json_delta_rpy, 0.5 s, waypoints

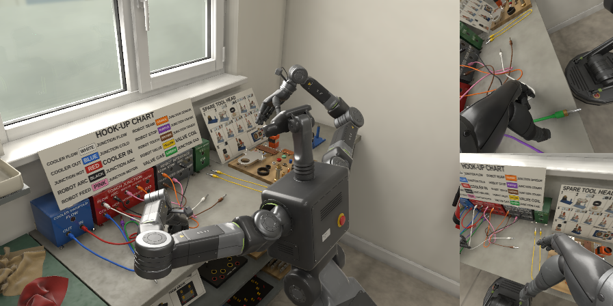R 398 -280 331, -27 55 -79, 94 -3 -34, 96, tips 15 -12 123, 21 106 124, 4 106 125, -13 107 122, -28 104 102. L 377 263 30, -18 19 -97, -26 94 23, 53, tips 15 0 124, 11 -92 125, 6 -44 75, -10 -40 66, -21 -39 60. Base. Camera -433 986 974, 56 -68 -47, -77 -64 2

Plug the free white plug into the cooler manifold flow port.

{"right": {"position": {"x": -4.4, "y": -1.0, "z": 2.0}, "rotation": {"roll": -0.1, "pitch": -0.3, "yaw": -0.1}, "thumb": {"thumb_x": -0.1, "thumb_y": 0.0, "thumb_z": 0.0}}, "left": {"position": {"x": -60.2, "y": 1.8, "z": 15.0}, "rotation": {"roll": 0.1, "pitch": 1.5, "yaw": -1.3}, "thumb": {"thumb_x": 0.6, "thumb_y": 0.1, "thumb_z": 0.0}, "index": {"index_x": 6.5, "index_y": -0.9, "index_z": 0.3}, "middle": {"middle_x": 0.0, "middle_y": -0.1, "middle_z": 0.0}, "ring": {"ring_x": 0.0, "ring_y": 0.1, "ring_z": 0.0}, "little": {"little_x": 0.6, "little_y": -0.1, "little_z": -0.5}}, "base": {"forward": -0.5, "left": -0.2, "turn_left": 0.0}}
